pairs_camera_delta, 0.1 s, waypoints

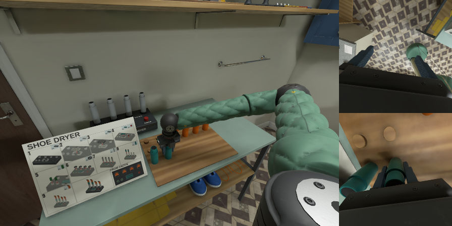R -8 207 800, -4 78 62, 90 -24 37, 40. L -836 159 -26, 0 84 54, 81 -31 49, 110. Base. Head -35 33. Camera 662, 0 -84 -54

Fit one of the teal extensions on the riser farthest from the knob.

R: position x=+1 y=-8 z=-5 grip=-11 | L: position x=+0 y=+0 z=+0 rotation rx=+0.0 ry=+0.0 rz=+0.1 | base forward=+0 left=+0 turn_left=+0.0 | head pan=+0.8 tilt=+0.1
